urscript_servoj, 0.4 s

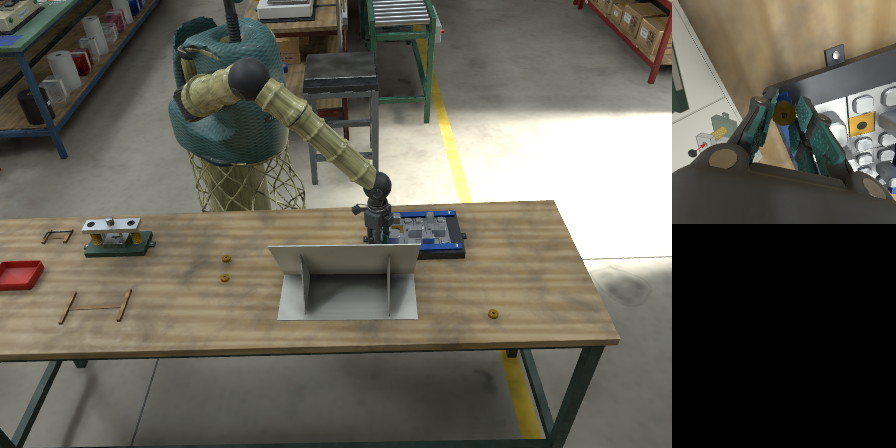R joints 122 10 26 90 -41 -42 29, 814 -95 64, 1 1 -100, -16 99 1, 26. Torso joints 697. Base. Camera 1707 -1105 1276, -56 52 -64, 71 70 -5
servoj([2.1233, 0.1723, 0.4454, 1.5742, -0.7101, -0.7379, 0.5108])
rq_move(196)
set_torso([0.697])
set_base([0.000, 0.000, 0.0000])

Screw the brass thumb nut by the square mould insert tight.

servoj([2.1726, 0.0391, 0.2900, 1.5716, -0.4289, -0.6629, 1.2029])
rq_move(208)
set_base([0.000, 0.000, 0.0003])
